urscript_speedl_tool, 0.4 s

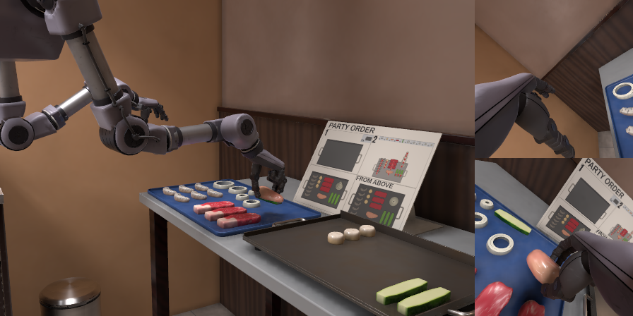R 87 332 1316, 0 100 0, 86 0 50, 43, tips 15 17 124, 23 76 125, 5 74 125, -12 42 56, -28 40 51. L -293 173 1629, 11 88 47, -50 45 -74, 96, tips 15 12 123, 26 -105 124, 5 -106 125, -16 -106 122, -40 -102 103. Base. Camera 1261, 0 17 98, 100 0 0

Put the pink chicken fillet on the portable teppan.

speedl(in_tool([-0.205, -0.051, -0.033, 0.00, 0.00, 0.00]), a=5) # right
rq_move(180) # right
set_thumb([0.000, 0.000, 0.000]) # right
set_index([0.000, 0.000, 0.000]) # right
set_middle([0.000, 0.000, 0.000]) # right
set_ring([0.000, 0.000, 0.000]) # right
set_little([0.000, 0.000, 0.000]) # right
speedl(in_tool([0.000, 0.000, 0.000, 0.00, 0.00, 0.00]), a=5) # left
rq_move(0) # left
set_thumb([0.000, 0.000, 0.000]) # left
set_index([0.000, 0.000, 0.000]) # left
set_middle([0.000, 0.000, 0.000]) # left
set_ring([0.000, 0.000, 0.000]) # left
set_little([0.000, 0.000, 0.000]) # left
set_base([0.000, 0.000, 0.000])
